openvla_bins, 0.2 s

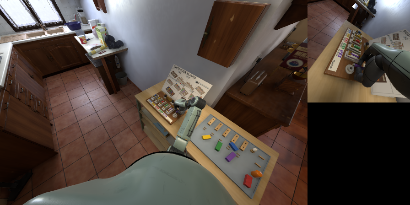R 202 77 868, 1 66 75, -42 -68 60, 0, tips 22 42 128, 25 67 131, 8 54 76, -13 51 67. Base. Camera 1614, 0 -65 -76

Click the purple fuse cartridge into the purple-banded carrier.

103 110 144 128 115 115 0 128 128 128 128 128 128 128 128 128 128 128 128 128 128 128
